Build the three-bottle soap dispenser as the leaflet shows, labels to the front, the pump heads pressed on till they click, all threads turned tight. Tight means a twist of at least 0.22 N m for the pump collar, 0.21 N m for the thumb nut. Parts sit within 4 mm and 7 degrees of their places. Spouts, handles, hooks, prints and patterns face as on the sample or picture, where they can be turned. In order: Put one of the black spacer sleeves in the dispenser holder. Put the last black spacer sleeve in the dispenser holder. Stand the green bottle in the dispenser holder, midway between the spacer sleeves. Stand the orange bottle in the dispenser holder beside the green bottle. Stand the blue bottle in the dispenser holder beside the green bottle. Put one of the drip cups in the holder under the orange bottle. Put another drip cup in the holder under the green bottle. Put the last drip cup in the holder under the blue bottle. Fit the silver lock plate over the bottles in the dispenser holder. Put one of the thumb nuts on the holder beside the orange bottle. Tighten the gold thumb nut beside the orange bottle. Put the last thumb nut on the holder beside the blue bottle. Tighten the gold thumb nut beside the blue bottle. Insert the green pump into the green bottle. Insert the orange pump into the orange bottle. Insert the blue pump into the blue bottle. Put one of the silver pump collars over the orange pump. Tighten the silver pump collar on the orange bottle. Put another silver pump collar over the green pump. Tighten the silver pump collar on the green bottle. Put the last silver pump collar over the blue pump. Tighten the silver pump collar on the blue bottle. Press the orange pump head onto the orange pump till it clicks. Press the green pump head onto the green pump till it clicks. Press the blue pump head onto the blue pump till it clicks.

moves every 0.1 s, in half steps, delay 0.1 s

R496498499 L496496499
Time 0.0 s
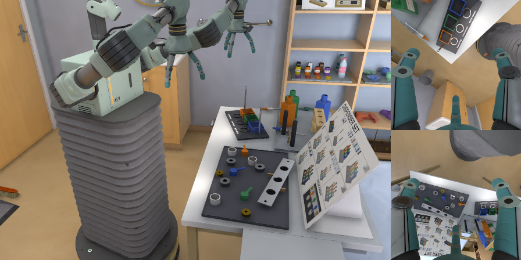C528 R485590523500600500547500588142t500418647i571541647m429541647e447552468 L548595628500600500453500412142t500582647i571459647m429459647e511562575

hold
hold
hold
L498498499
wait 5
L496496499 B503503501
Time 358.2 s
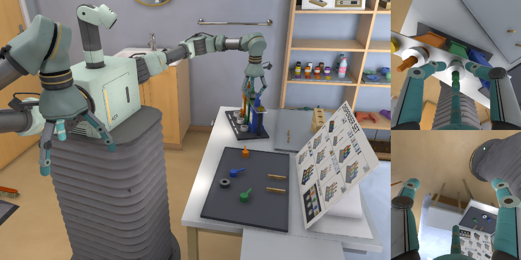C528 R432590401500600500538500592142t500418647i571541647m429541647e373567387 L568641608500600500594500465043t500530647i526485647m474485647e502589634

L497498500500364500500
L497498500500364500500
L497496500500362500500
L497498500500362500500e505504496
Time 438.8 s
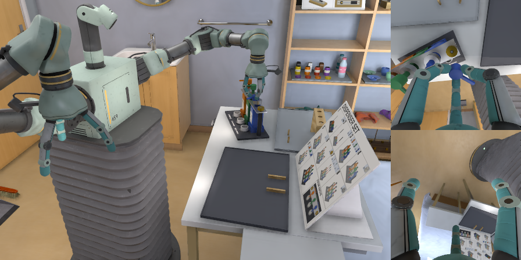C528 R432590401500600500538500592142t500418647i571541647m429541647e373567387 L565629579500600499505499400021t500519646i517491646m484492646e509578622

L526468573501572498500
L515478548503548500500
L507488525t500485493i481512488m520511488
Lt500488494i484510491m516509491
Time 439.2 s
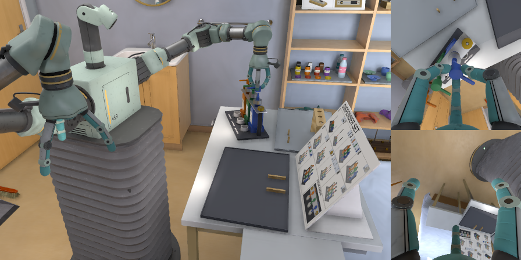C528 R432590401500600500538500592142t500418647i571541647m429541647e373567387 L569625589500600500472500404021t500519646i517491646m484492646e508575623

L499496502500502500500
Li484509491
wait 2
L498502499
L500506497500502500500
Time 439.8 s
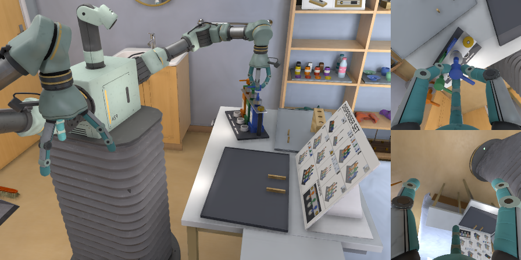C528 R432590401500600500538500592142t500418647i571541647m429541647e373567387 L569625589500600500471500404021t500519646i517491646m484492646e508575623

L501510496
L501512496
L500512497500502500500
L498512499
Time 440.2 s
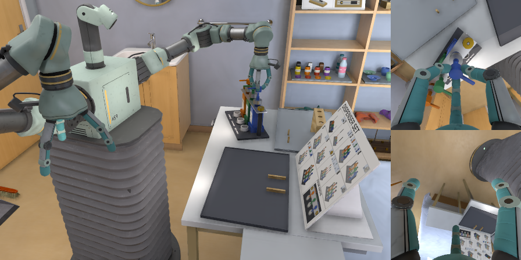C528 R432590401500600500538500592142t500418647i571541647m429541647e373567387 L570627589500600500470500405021t500519646i517491646m484492646e508576623

L497512500
L497512500
L497498500t500485493i481511489m518511489
L499496502i480511488m519511489
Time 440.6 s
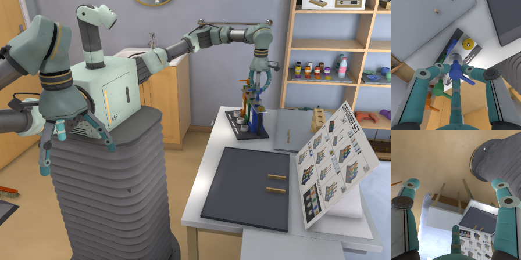C528 R432590401500600500538500592142t500418647i571541647m429541647e373567387 L570629588501600500469500405021t500519646i517491646m485492646e508577623

hold
hold
hold
hold
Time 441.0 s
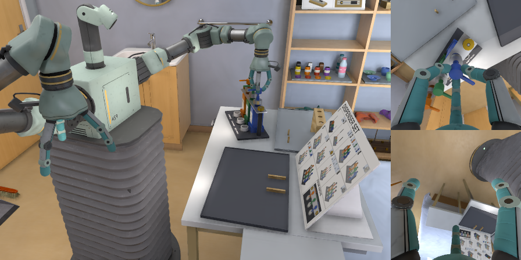C528 R432590401500600500538500592142t500418647i571541647m429541647e373567387 L570628588500600500469500405021t500519646i517491646m485492646e508576623

L496494502
L496490502
hold
hold
hold
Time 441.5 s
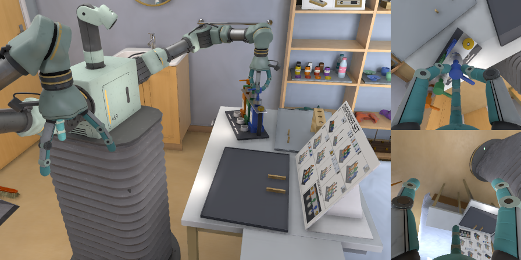C528 R432590401500600500538500592142t500418647i571541647m429541647e373567387 L570628589500600500469500405021t500519646i517491646m485492646e508576623

hold
hold
hold
L498496499
L497496498
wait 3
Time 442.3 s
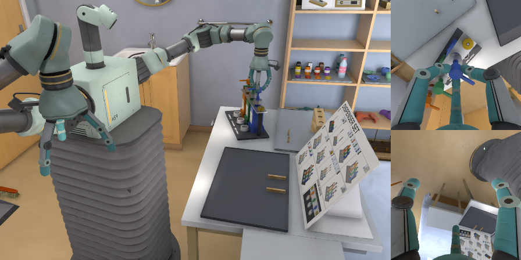C528 R432590401500600500538500592142t500418647i571541647m429541647e373567387 L570627588500600500469500405021t500519646i517491646m485492646e508576623

hold
L499500502
L499504504
L499508504500498500500
L499512504
L499512502
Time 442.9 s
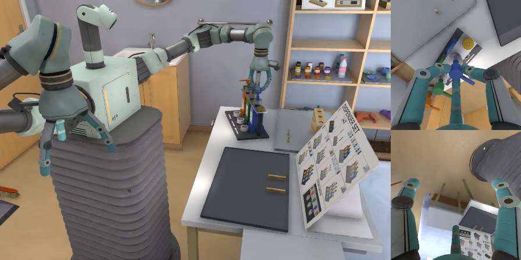C528 R432590401500600500538500592142t500418647i571541647m429541647e373567387 L570628589500600500470500405021t500519646i517491646m485492646e508577623

hold
L497498500t500483491i478513486m521512487
Lt500482491i477513485m522513486
L499496502
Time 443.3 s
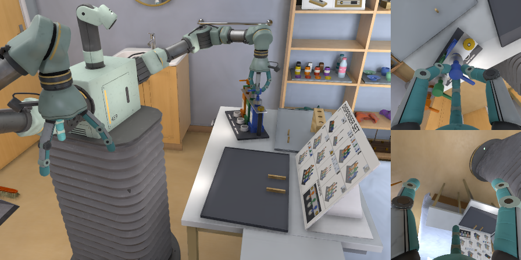C528 R432590401500600500538500592142t500418647i571541647m429541647e373567387 L570629589500600500470500405021t500519646i517491646m485492646e508577623

hold
hold
hold
Lt500480490i476514484m524514485
L497502500t500474484i468519475m531518476
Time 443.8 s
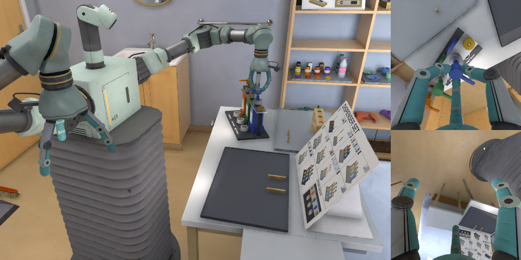C528 R432590401500600500538500592142t500418647i571541647m429541647e373567387 L570629589500600500470500405021t500519646i517491646m484492646e508577623

L497508500t500473484i467519474m532518475
L497512500
L499514502
L499518502
L499522502
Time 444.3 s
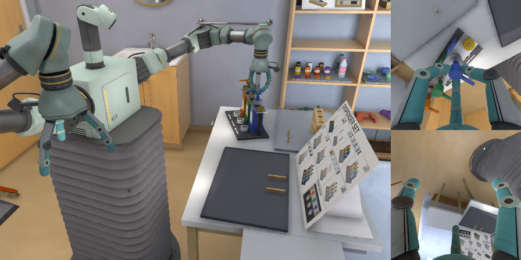C528 R432590401500600500538500592142t500418647i571541647m429541647e373567387 L570630589501600500470500405020t500518645i516491645m485492646e508578623

L499524502
L499526502
L499530502m534519474
L500534503
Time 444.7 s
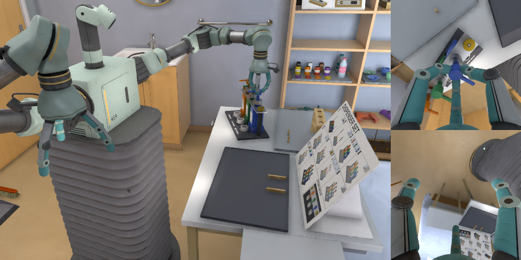C528 R431590400500600500538500592142t500418647i571541647m429541647e374567387 L570631589501600500470500405020t500518645i516490645m484492646e509578624

L499538504
L502498504500500500500
hold
L500494503
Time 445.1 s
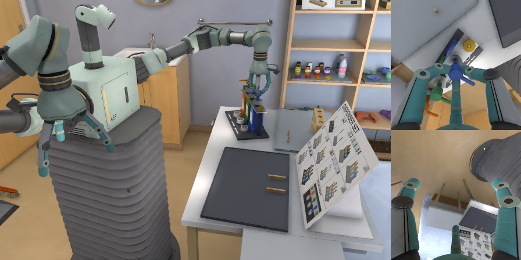C528 R431590400500600500538500592142t500418647i571541647m429541647e374567387 L570631588501600500470500405020t500518645i516491645m485492646e509578624

hold
hold
hold
hold
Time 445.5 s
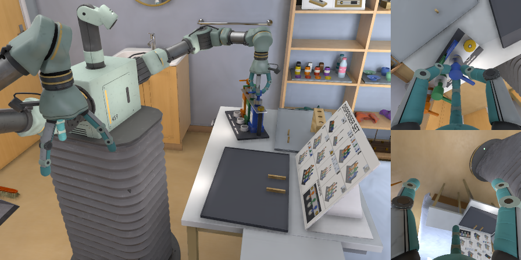C528 R432590401500600500538500592142t500418647i571541647m429541647e373567387 L570631589501600500470500405020t500518645i516491645m485492646e508578624

L499498502t500479489i474515482m528515481
L499496502499500502500t500481491i476514485m525513484
L498494503
L496492502t500481490
hold
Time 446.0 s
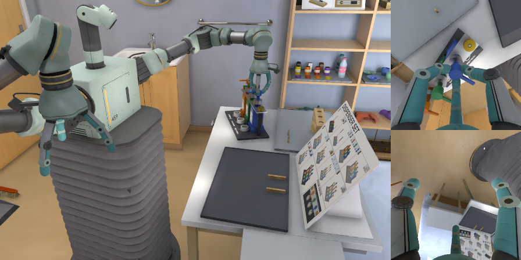C528 R432590401500600500538500592142t500418647i571541647m429541647e373567387 L570631589500600499470499405021t500519646i517491646m485492646e508578624

Lt500479489i474514483m526515482
Lt500477487i471516480m529516479
Lt500474485i468518476m532518475
Lt500473483i467519474m534519473
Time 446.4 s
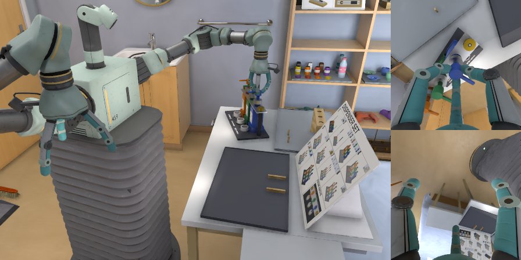C528 R432590401500600500538500592142t500418647i571541647m429541647e373567387 L570631589500600499470499405020t500518645i516490646m485492646e508578624

L497496500
Lt500473484
hold
L497496500
Lt500476486i470517478m531517477
Lt500489495i485509492m515509492
L497494500t500501500i500500501m500500501
Lt500502500i501499500m499499500
L497494500500498500500t500502500i502498500m498499500
Lt500503499i503498499m497498499
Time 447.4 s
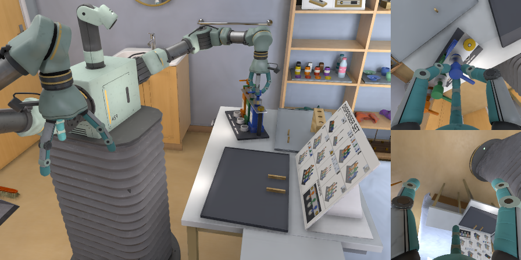C528 R432590401500600500538500592142t500418647i571541647m429541647e373567387 L570631589500600499470499405025t500521646i518489647m483491647e508578624

hold
L499488502
L499474502500502500500t500501501m497498500
L497448500t500501501
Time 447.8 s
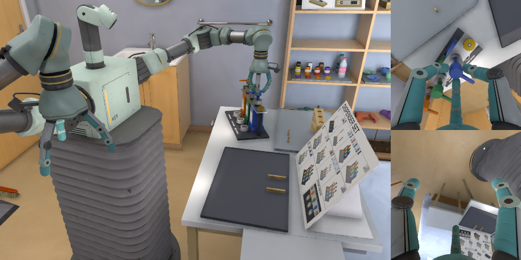C528 R432590401500600500538500592142t500418647i571541647m429541647e373567387 L570630589500600499471499404030t500523645i521488646m480489646e508577624

L491420499t500503501i503499501m497497500
L475402497t500512501i510494501m490494501
L455396495t500518501i516491501m485491501
L431408493m487492500
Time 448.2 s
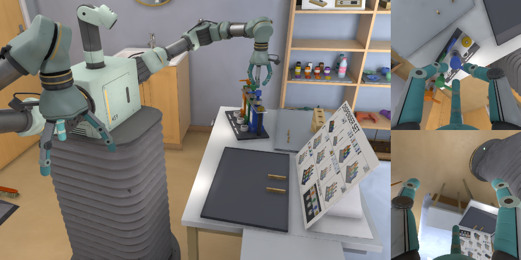C528 R432590401500600500538500592142t500418647i571541647m429541647e373567387 L568617589500600499470499405044t500531647i526485647m474485647e506570623

L418420491
L423442491
L440458494m498499500
L464476496
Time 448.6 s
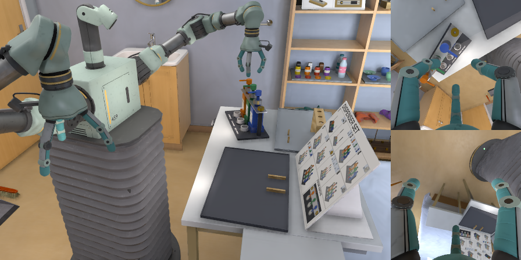C528 R432590401500600500538500592142t500418647i571541647m429541647e373567387 L556605587501600499470499405068t500542647i537479647m464479647e500566628

L481488499
hold
hold
hold
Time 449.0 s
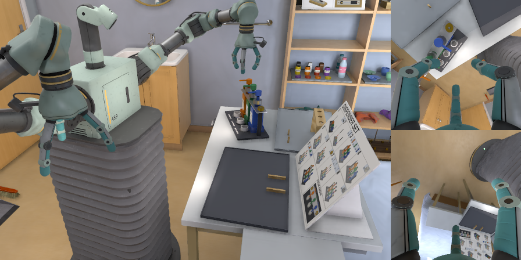C528 R432590401500600500538500592142t500418647i571541647m429541647e373567387 L553603586500600499470499405069t500542647i537479647m463479647e499565628

hold
hold
hold
hold
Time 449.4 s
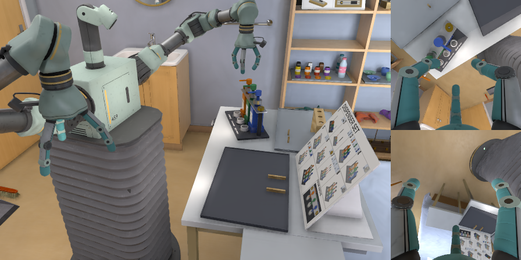C528 R432590401500600500538500592142t500418647i571541647m429541647e373567387 L553603587500600499470499405069t500542647i537479647m463479647e499565628

hold
hold
hold
hold
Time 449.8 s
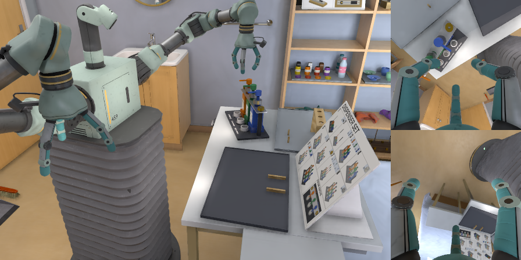C528 R432590401500600500538500592142t500418647i571541647m429541647e373567387 L553603587500600499470499405069t500542647i537479647m463479647e499565628

done
